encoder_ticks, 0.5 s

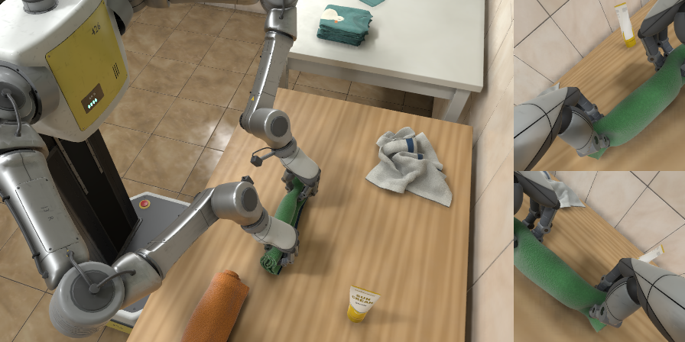R joints 55 49 -81 114 30 -69 84, 607 -138 39, -10 -1 -100, 99 9 -10, 12, tips 15 31 135, 26 58 136, 8 61 137, -12 59 132. L joints 83 38 -113 109 34 -56 111, 609 45 39, -10 1 -100, -99 12 10, 13, tips 15 -31 135, 26 -58 136, 9 -61 137, -12 -59 132. Torso joints 734. Base. Camera 742 -630 990, -22 59 -78, 95 32 -3
2677,2610,1121,3342,2387,1267,3001,12,15,31,135,26,58,136,8,61,137,-12,59,132,2992,2479,759,3292,2435,1410,3307,13,15,-31,135,26,-58,136,9,-61,137,-12,-59,132,734,0,0,2048

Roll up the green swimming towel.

2667,2609,1119,3344,2357,1268,3009,79,11,3,134,24,98,135,6,98,135,-11,99,131,2982,2479,760,3295,2404,1398,3322,79,11,-4,134,25,-98,135,6,-98,135,-11,-99,131,734,0,0,2048
